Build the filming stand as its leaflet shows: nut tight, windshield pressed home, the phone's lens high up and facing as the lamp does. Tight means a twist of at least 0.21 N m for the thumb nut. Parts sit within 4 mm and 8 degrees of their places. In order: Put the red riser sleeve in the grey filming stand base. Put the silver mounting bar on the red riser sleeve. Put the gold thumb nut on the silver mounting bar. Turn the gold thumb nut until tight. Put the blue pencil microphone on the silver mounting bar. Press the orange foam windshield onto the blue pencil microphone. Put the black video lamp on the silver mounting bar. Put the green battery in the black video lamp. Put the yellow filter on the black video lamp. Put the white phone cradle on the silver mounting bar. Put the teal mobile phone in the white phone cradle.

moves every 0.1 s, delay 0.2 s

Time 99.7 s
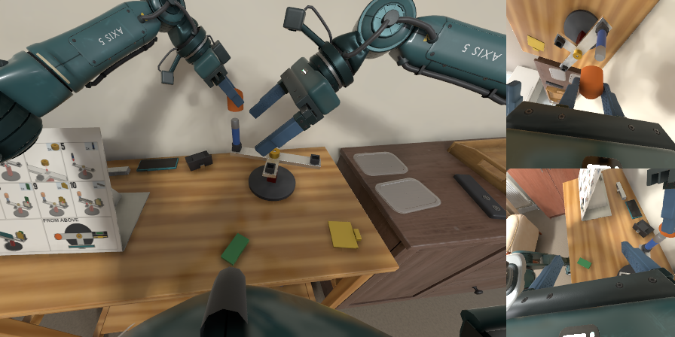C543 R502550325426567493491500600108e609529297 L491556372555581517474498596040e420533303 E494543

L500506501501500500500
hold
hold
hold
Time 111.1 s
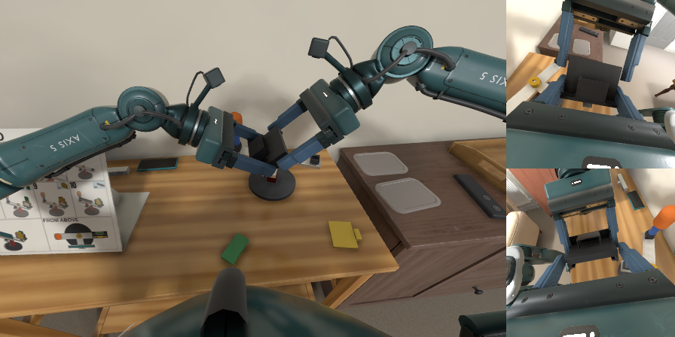C543 R510558324426566493491501600098e616534291 L509562326588547508509499400084e395555289 E494543

R500500500500500500460
R500500500500500500460
R500500500500500500460
R500500500500500500460
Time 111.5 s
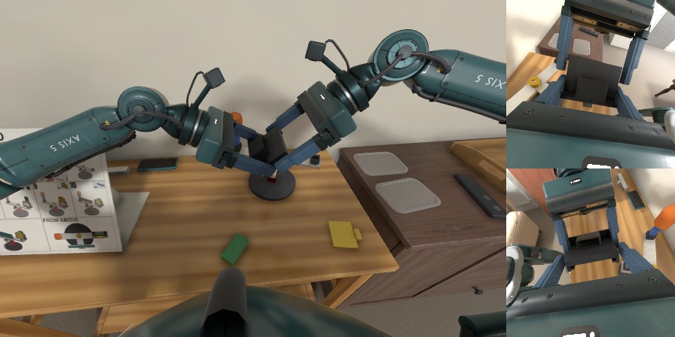C543 R510558324426566493491501600094e616535291 L509562326588547508509499400084e395555289 E494543

R499500499500500500490
R500500499500500500490
R500500499500500500490
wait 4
L500500501500499500520
hold
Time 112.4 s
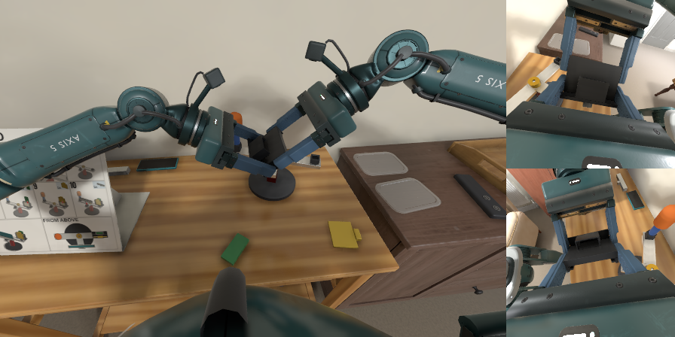C543 R510558324426566493491500600084e616535291 L509562326588547508509499400084e395555289 E494543

hold
hold
hold
hold
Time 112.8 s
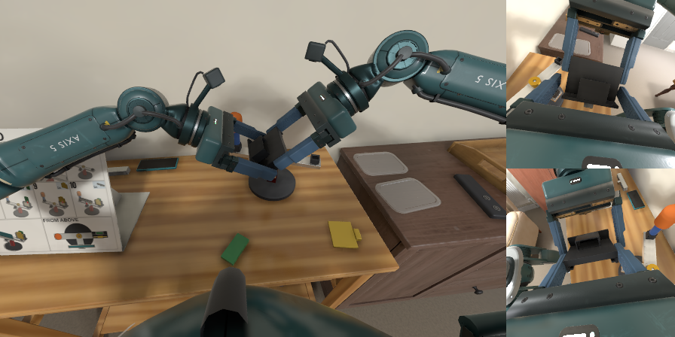C543 R510558324426567493491501600084e616535291 L509562326588547508510499400104e395555289 E494543

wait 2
L497499499
L491496499
R502500503498503499500 L484494498499499501500
R505501507496508497500 L477496496497497504500
R510503512494516494500 L476506493494493509500e484483488
